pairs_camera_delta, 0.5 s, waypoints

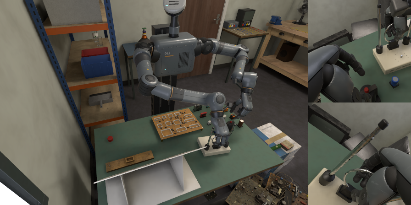R 341 201 864, -3 80 60, 18 59 -79, 13, tips 16 33 122, 25 62 124, 6 62 124, -13 56 121. L 475 69 969, -41 71 57, -20 -68 70, 22, tips 17 -20 124, 26 -72 125, 6 -44 75, -13 -40 67. Base. Camera 797, -1 -77 -63

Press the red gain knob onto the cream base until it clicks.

R: position x=-5 y=-102 z=-38 rotation rx=+0.7 ry=-0.2 rz=+0.2 grip=+44 thumb thumb_x=+0 thumb_y=-23 thumb_z=+2 index index_x=+2 index_y=+21 index_z=+0 middle middle_x=+0 middle_y=+21 middle_z=+0 ring ring_x=-2 ring_y=+28 ring_z=+0 | L: position x=+0 y=+0 z=+0 rotation rx=+0.8 ry=+0.0 rz=-0.2 grip=+1 thumb thumb_x=+0 thumb_y=+1 thumb_z=+0 index index_x=+0 index_y=+0 index_z=+0 middle middle_x=+0 middle_y=+0 middle_z=+0 ring ring_x=+0 ring_y=+0 ring_z=+0 | base forward=+0 left=+0 turn_left=+0.0
